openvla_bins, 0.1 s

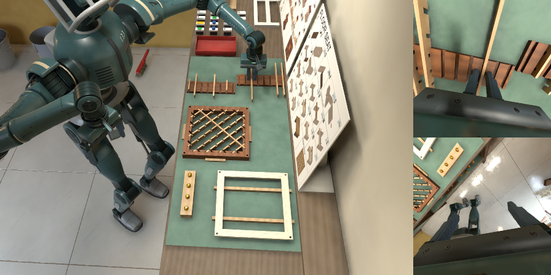R -289 27 1089, 2 62 79, -55 67 -51, 110. L 204 -273 1692, 1 61 79, -100 -4 5, 18. Base. Camera 2057, -2 -62 -79

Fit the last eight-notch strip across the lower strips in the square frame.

128 128 128 128 128 128 255 128 128 128 128 128 128 2 128 128 128
